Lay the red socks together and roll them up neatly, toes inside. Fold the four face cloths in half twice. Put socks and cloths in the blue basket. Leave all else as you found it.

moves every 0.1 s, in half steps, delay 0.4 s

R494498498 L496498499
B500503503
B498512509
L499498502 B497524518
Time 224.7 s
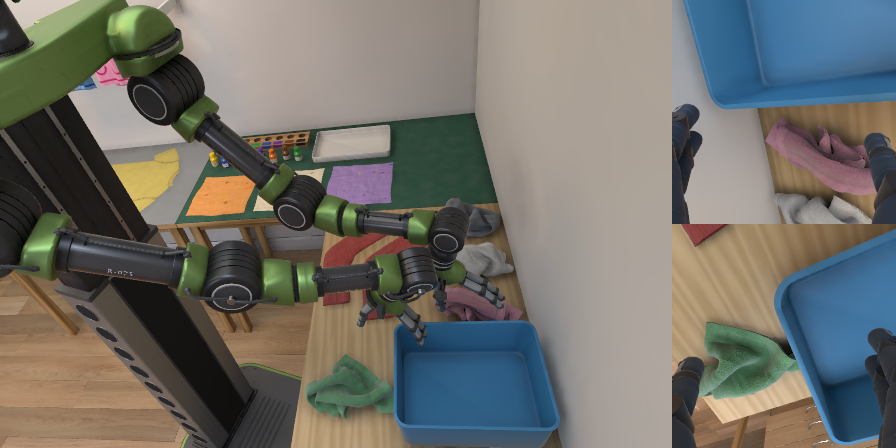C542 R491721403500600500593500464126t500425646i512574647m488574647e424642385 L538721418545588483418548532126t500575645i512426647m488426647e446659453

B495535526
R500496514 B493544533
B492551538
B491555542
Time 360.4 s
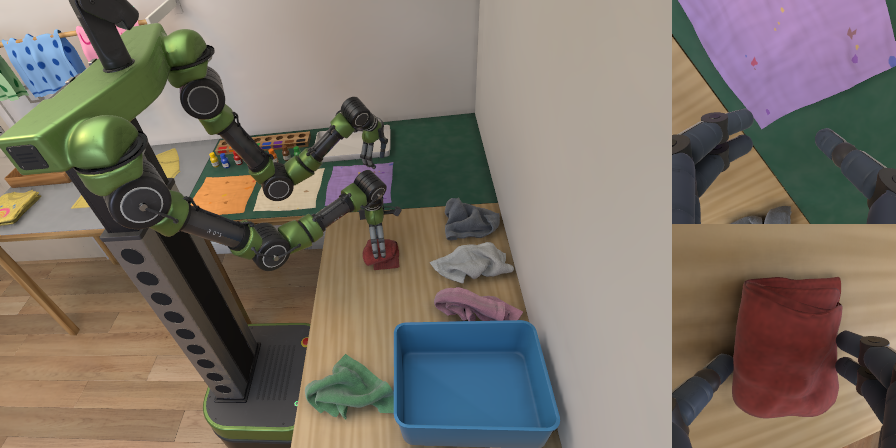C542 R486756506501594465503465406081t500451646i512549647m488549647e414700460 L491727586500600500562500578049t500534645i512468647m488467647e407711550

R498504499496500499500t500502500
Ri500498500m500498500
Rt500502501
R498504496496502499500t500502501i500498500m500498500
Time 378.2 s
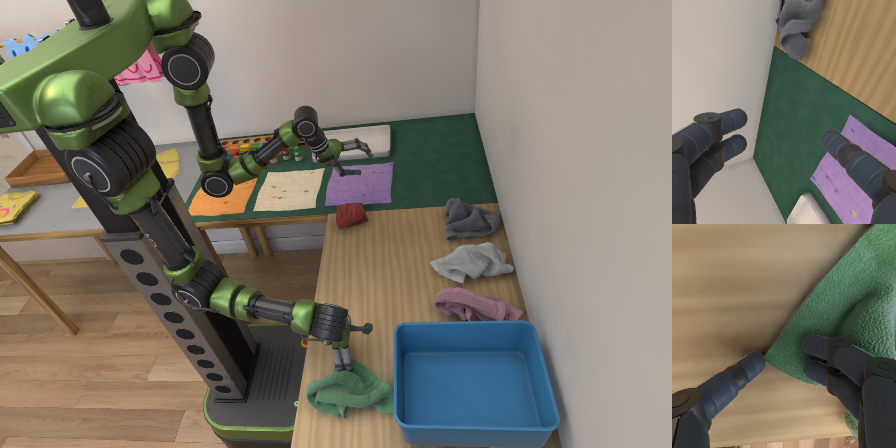C542 R458759411500600492502492400029t500477645i512522647m488523647e378693428 L480704551582556515445583490059t500539645i512463646m488463646e365693540

R497502500
hold
hold
R498502499t500504499i500496499m500497499
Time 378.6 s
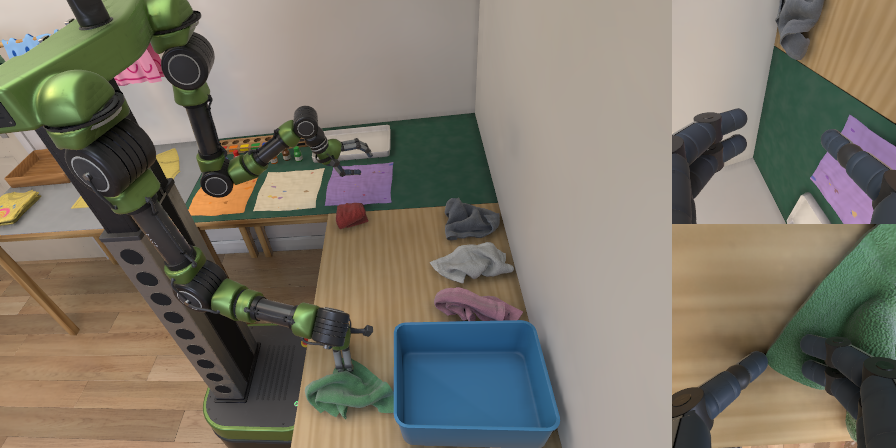C542 R458760411500600494503494400025t500479645i512521646m488521647e379693427 L480704551582556515445583490059t500539645i512463646m488463646e365693540

Rt500509497i500492498m500493498
R497504498t500514495i500488497m500488497
R497502498t500513495i500489497m500488497
Rt500510496i500491497m500491497
R498500499t500506498i500493498m500493498
R498500499t500505499
R500500497m500494499
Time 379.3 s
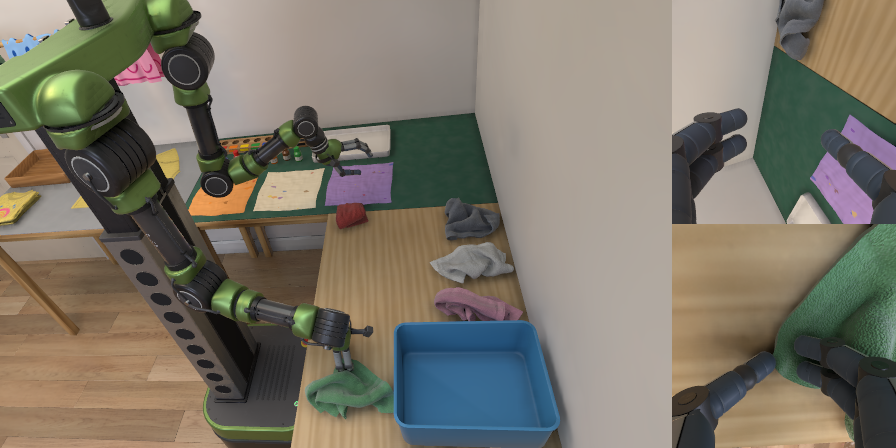C542 R458760410500600494503494400011t500487643i512515645m488515645e379693427 L480704551582556515445583490059t500539645i512463646m488463646e365693540

Ri500495499
Rt500506498i500494499m500493498
hold
Rt500507497i500494498
Rm500493497
hold
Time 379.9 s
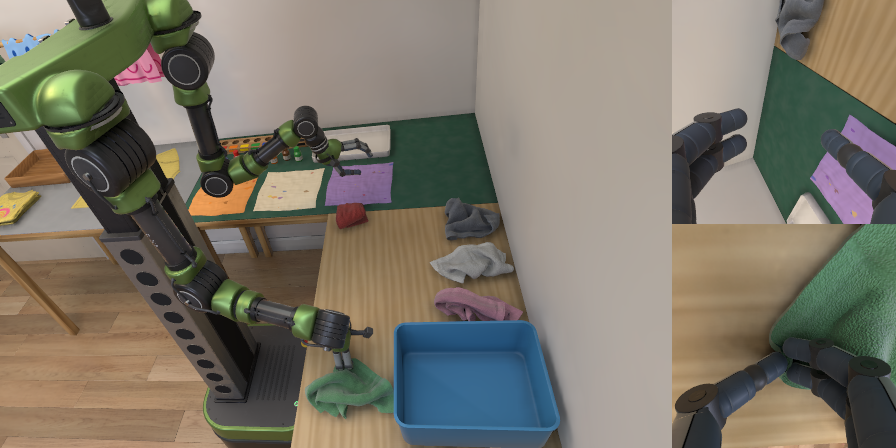C542 R458760410500600494503494400000t500494641i512507644m488508644e379693427 L480704551582556515445583490059t500539645i512463646m488463646e365693540

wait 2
R497488500501496491500
R497476500501494484500
R497466500502492480500t500507497
R499460502500490478500
R499458504502490477500
R499456504502490477500m500492497
R502454504502492477500
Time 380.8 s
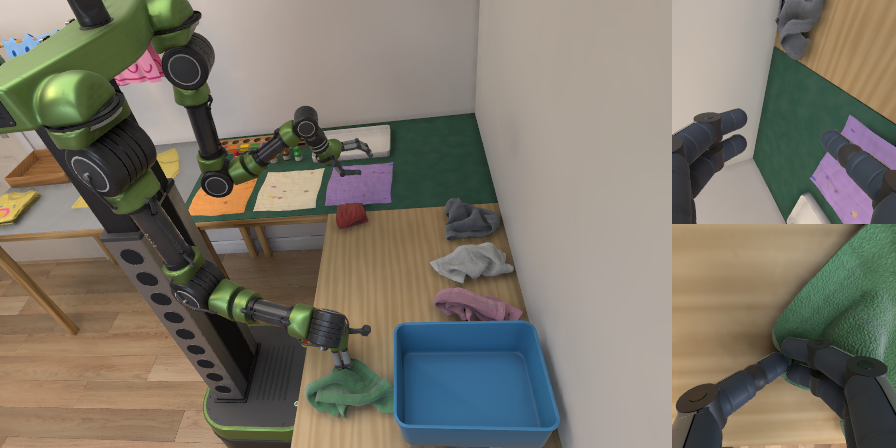C542 R458758410506600495504495400000t500494641i512507644m488508644e377693428 L480704551582556515445583490059t500539645i512463646m488463646e365693540

R502452504500490478500
R503448507497486476500t500508497
R502444511491482474500i500494498
R506440516488480472500
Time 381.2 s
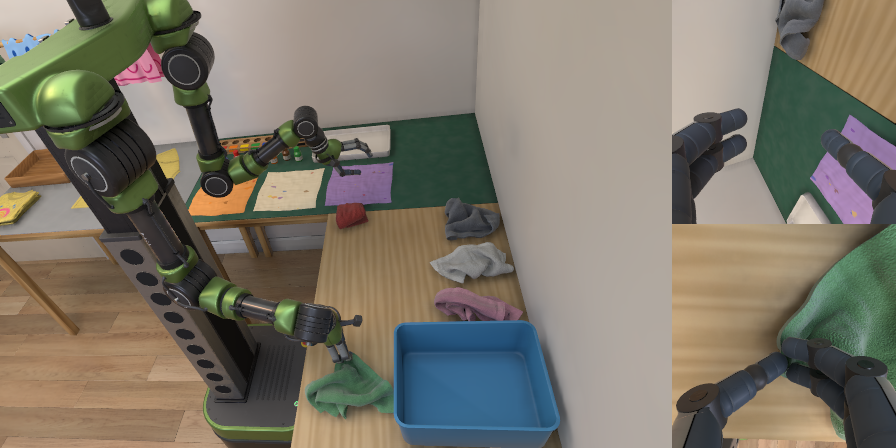C542 R459751410519598497510495401000t500494642i512507644m488508644e372694430 L480704551582556515445583490059t500539645i512463646m488463646e365693540

R507438522488478472500i500493497
R512434525488478472500m500491497
R514432529486478471500t500508496
R515428530486478471500
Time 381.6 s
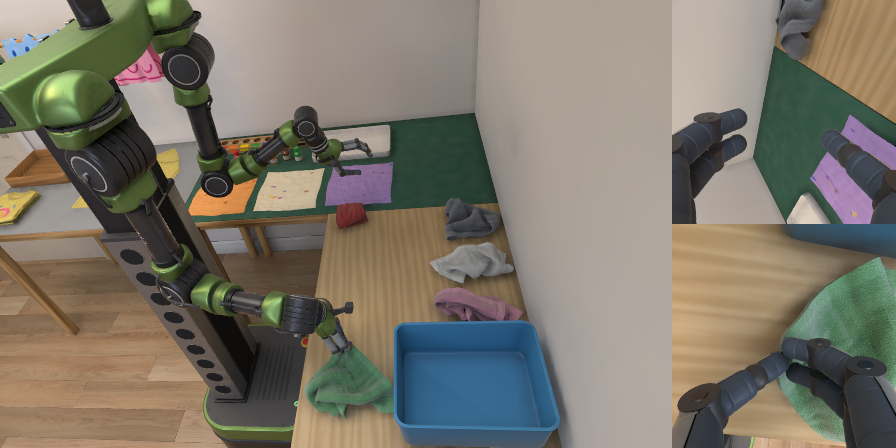C542 R460742412534594497517490402000t500494642i512507644m488508645e367694432 L480704551582556515445583490059t500539645i512463646m488463646e365693540

R515428535486478471500
R516426536489478470500i500496499
R517428539489478470500t500509496
R520428538489478470500
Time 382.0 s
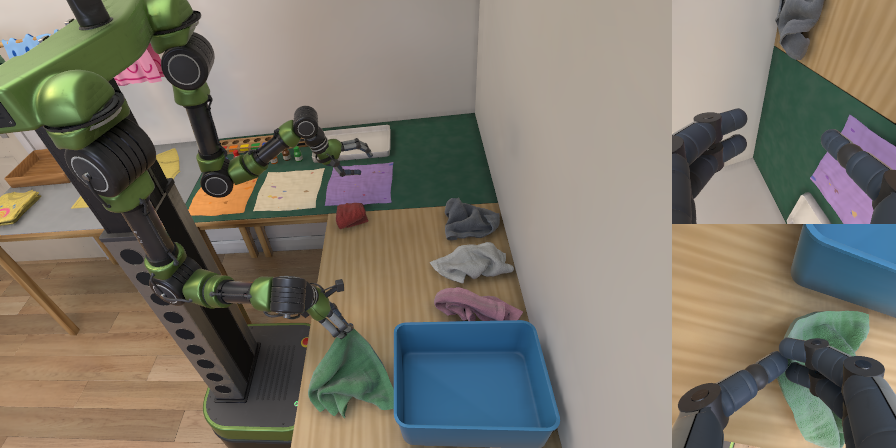C542 R463730416550586495527478406000t500494642i512504643m488508645e362693434 L480704551582556515445583490059t500539645i512463646m488463646e365693540

R520430538486478471500
R521432536486478471500i500496498m500491497
R519434535486478471500
R521434536486482475500t500509496
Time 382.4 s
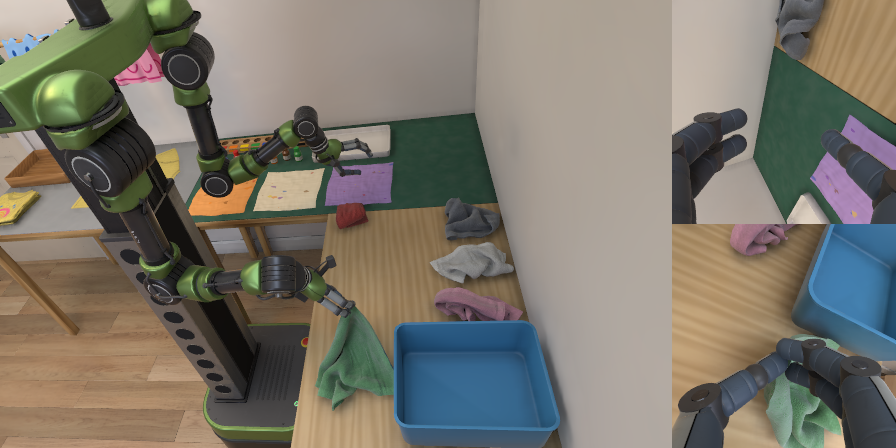C542 R466717422565576496534466412000t500494642i512503643m488508645e358693435 L480704551582556515445583490059t500539645i512463646m488463646e365693540

R523436538483484479500
R526434540479486481500m500491496
R529432542479488481500
R532430544479488481500
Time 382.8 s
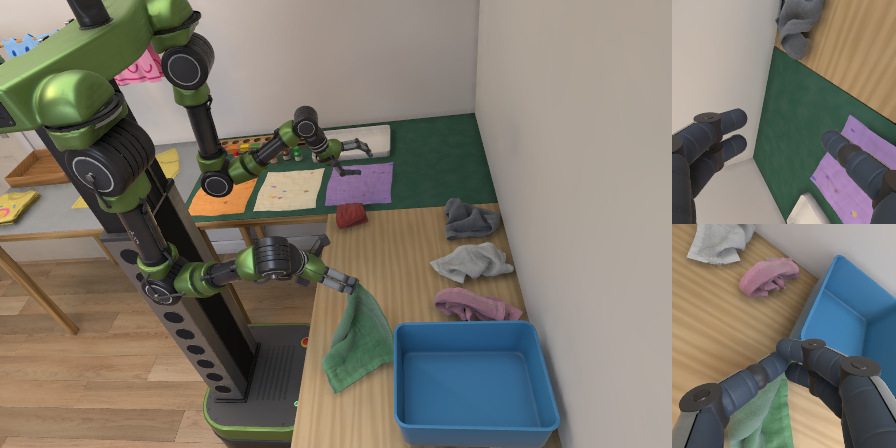C542 R471705429577563500538453421000t500494642i512503643m488507645e356693434 L480704551582556515445583490059t500539645i512463646m488463646e365693540

R534430546479488481500
R536428547479488481500
R536428547479488481500
R536432547481488482500
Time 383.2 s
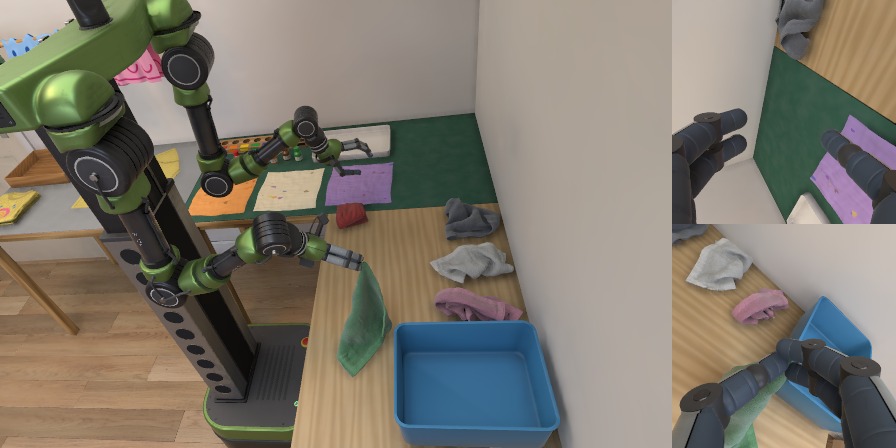C542 R476694436584554499538439430000t500494643i512503643m488507645e359693432 L480704551582556515445583490059t500539645i512463646m488463646e365693540

R536434547481488482500
R535436544479488481500
R532440542479488481500
R530446538478488482500
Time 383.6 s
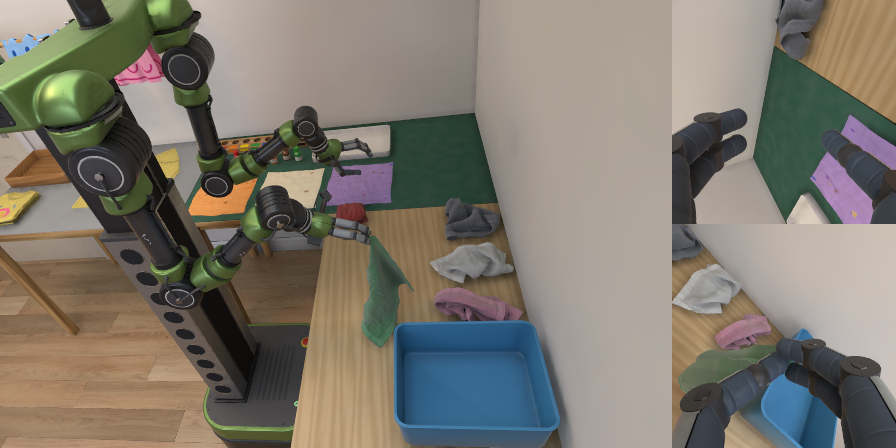C542 R483681444590544499535427442000t500495643i512503643m488507645e367694431 L480704551582556515445583490059t500539645i512463646m488463646e365693540

R525452534478490482500
R522460528478490482500
R518468523479488481500
R513476516479488481500
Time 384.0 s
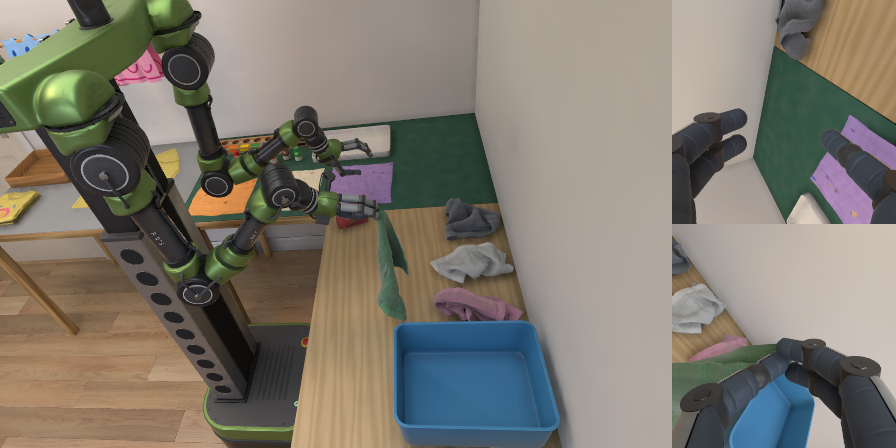C542 R489670452594534501530417454000t500495643i512503643m488507645e377693432 L480704551582556515445583490059t500539645i512463646m488463646e365693540

R506484512481488482500
R501490506486492488500
hold
hold
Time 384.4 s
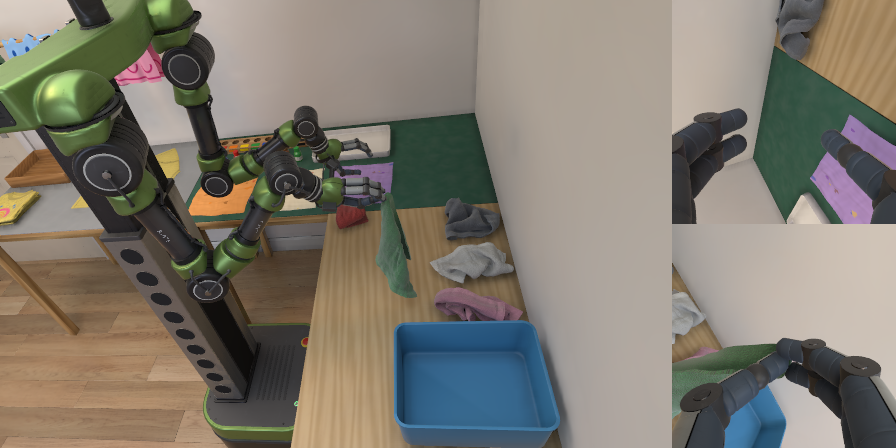C542 R493663457597524504523409467000t500495643i512503643m488507645e382693434 L480704552582556515445583490059t500539645i512463646m488463646e365693540

hold
hold
hold
hold
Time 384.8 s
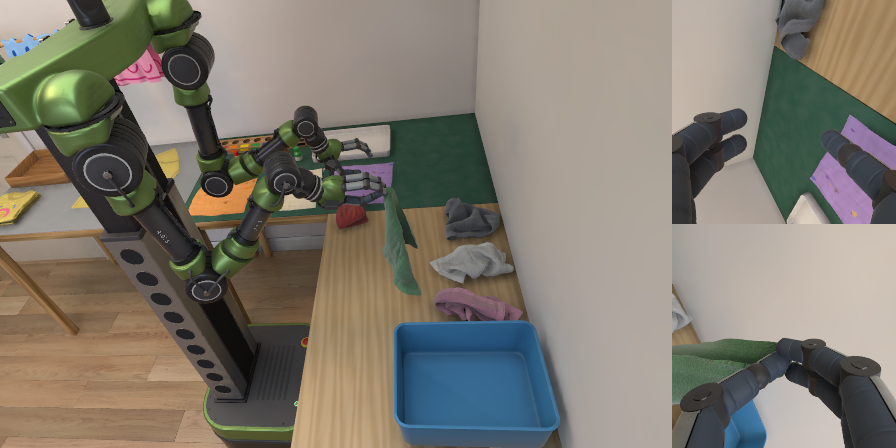C542 R494662458598518507519405475000t500495642i512503643m488507645e381693434 L480704551582556515445583490059t500539645i512463646m488463646e365693540

hold
hold
hold
hold
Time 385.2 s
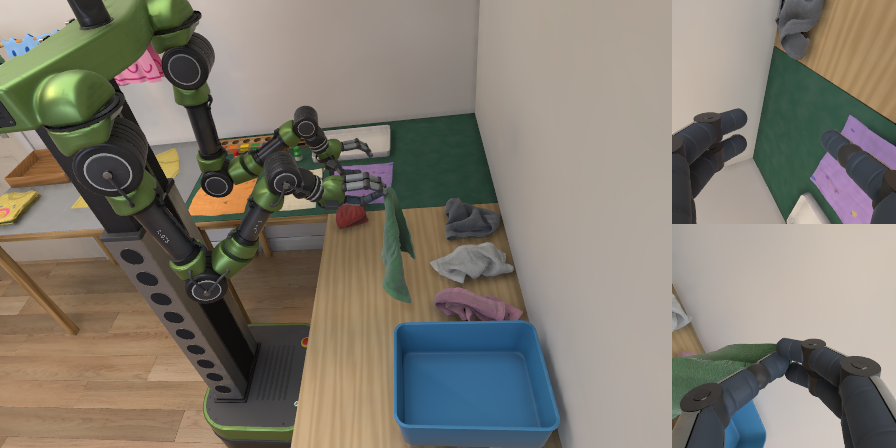C542 R494662458598518507519405475000t500495642i512503643m488507645e381693434 L480704552582556515445583490059t500539645i512463646m488463646e365693540

hold
hold
hold
hold
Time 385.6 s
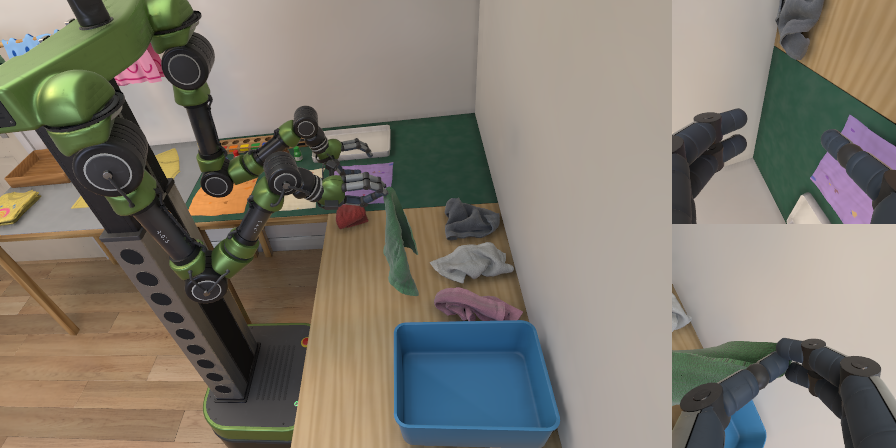C542 R494662458598518507519405475000t500495642i512503643m488507645e381693434 L480704552582556515445583490059t500539645i512463646m488463646e365693540

hold
hold
hold
hold
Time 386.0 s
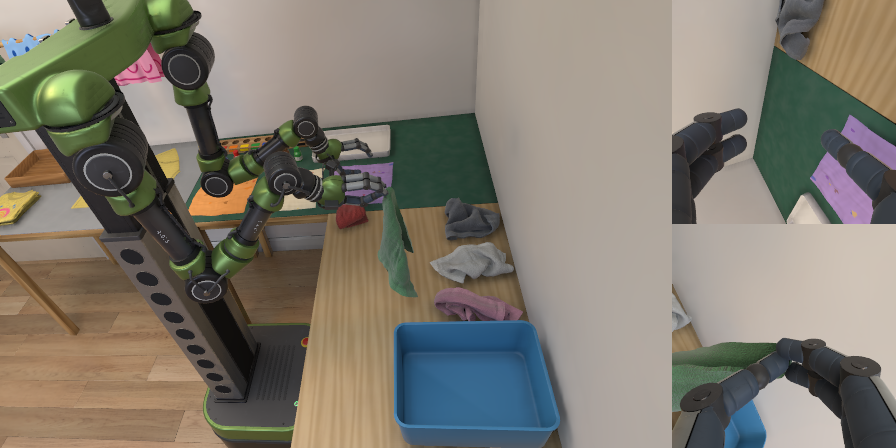C542 R494662458598518507519405475000t500495642i512503643m488507645e381693434 L480704552582556515445583490059t500539645i512463646m488463646e365693540

hold
hold
hold
hold
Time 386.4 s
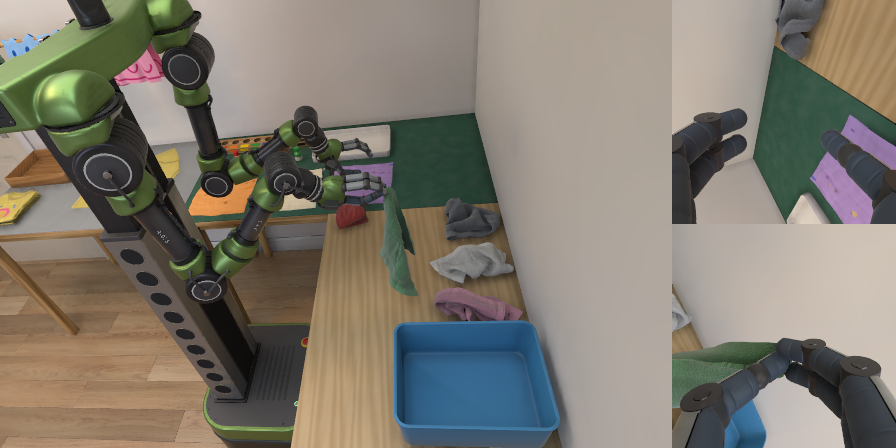C542 R494662458598518507519405475000t500495642i512503643m488507645e381693434 L480704552582556515445583490059t500539645i512463646m488463646e365693540

hold
hold
hold
hold
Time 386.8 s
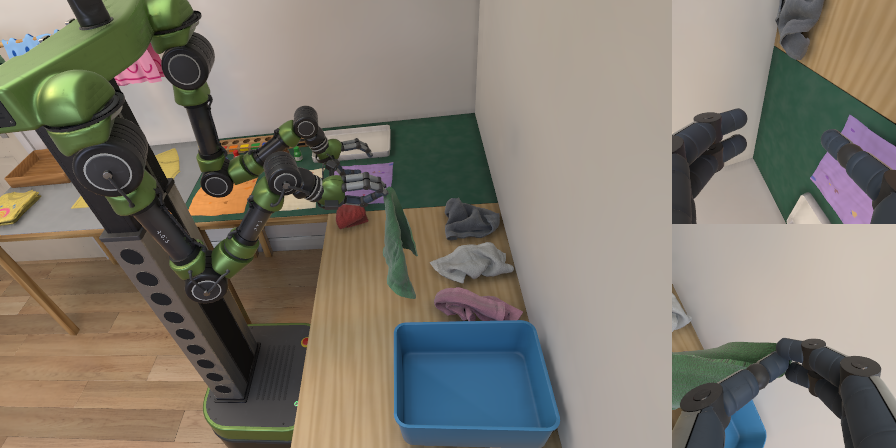C542 R494662458598518507519405475000t500495642i512503643m488507645e381693434 L480704552582556515445583490059t500539645i512463646m488463646e365693540

hold
hold
hold
hold
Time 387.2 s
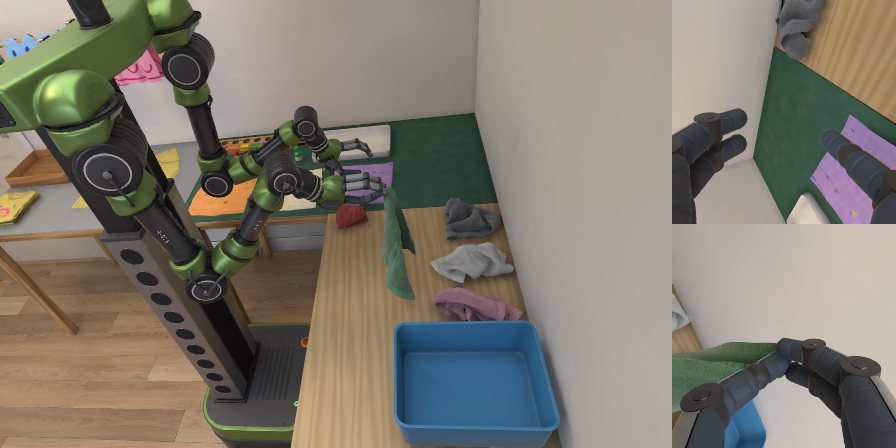C542 R494662458598518507519405475000t500495642i512503643m488507645e381693434 L480704552582556515445583490059t500539645i512463646m488463646e365693540

hold
hold
hold
hold
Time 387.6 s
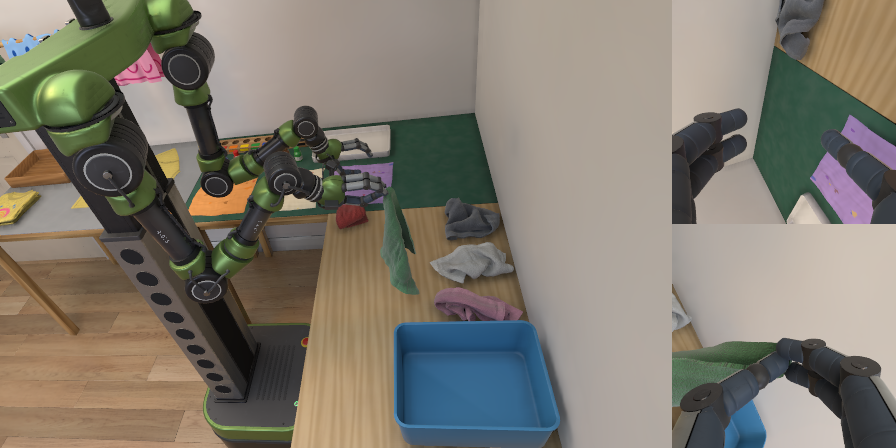C542 R494662458598518507519405475000t500495642i512503643m488507645e381693434 L480704552582556515445583490059t500539645i512463646m488463646e365693540

hold
hold
hold
hold
